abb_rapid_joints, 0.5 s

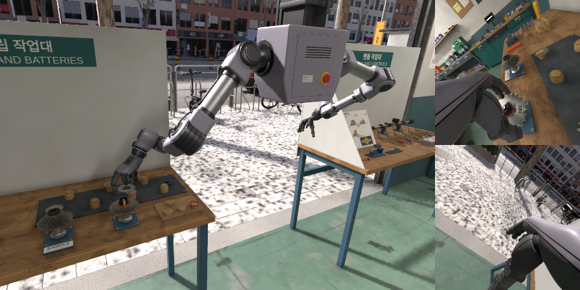R joints -44 74 109 23 -23 53, 371 -510 202, 0 0 -100, 100 0 0, 96, tips 15 -12 123, 26 105 124, 5 106 125, -16 106 122, -40 102 103. L joints -20 44 94 8 -89 119, 261 624 133, 0 1 -100, 35 -94 -1, 68, tips 15 -5 124, 24 -88 125, 5 -88 125, -12 -42 56, -28 -39 51. Torso joints 658. Base. Camera -771 770 666, 83 -46 -33, -48 -88 3
T_ROB_R: MoveAbsJ [-44.0,74.2,108.6,22.9,-22.7,52.7], vmax, fine, tool0;
T_ROB_R: g_MoveTo 96.0;
T_ROB_R: Set_thumb [15.0,-12.1,123.1];
T_ROB_R: Set_index [25.9,105.4,124.4];
T_ROB_R: Set_middle [5.0,106.3,125.3];
T_ROB_R: Set_ring [-16.1,106.2,121.7];
T_ROB_R: Set_little [-39.7,102.0,103.2];
T_ROB_L: MoveAbsJ [-20.2,43.6,93.7,8.4,-89.4,118.7], vmax, fine, tool0;
T_ROB_L: g_MoveTo 68.5;
T_ROB_L: Set_thumb [15.3,-4.6,124.5];
T_ROB_L: Set_index [24.2,-87.7,125.4];
T_ROB_L: Set_middle [5.0,-88.3,125.2];
T_ROB_L: Set_ring [-11.7,-42.2,55.9];
T_ROB_L: Set_little [-27.5,-39.2,51.2];
Set_torso [657.7];
Set_base [0.0,0.0,0.0];

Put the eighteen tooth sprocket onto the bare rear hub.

T_ROB_R: MoveAbsJ [-43.9,74.0,108.7,23.0,-22.9,52.5], vmax, fine, tool0;
T_ROB_L: MoveAbsJ [-21.8,44.7,88.6,13.1,-88.8,126.9], vmax, fine, tool0;
T_ROB_L: g_MoveTo 53.5;
T_ROB_L: Set_thumb [16.0,-14.4,124.5];
T_ROB_L: Set_index [24.3,-82.5,125.5];
T_ROB_L: Set_middle [5.0,-84.1,125.0];
T_ROB_L: Set_ring [-11.6,-42.2,55.8];
T_ROB_L: Set_little [-27.3,-39.3,51.1];
Set_base [0.0,0.1,0.0];
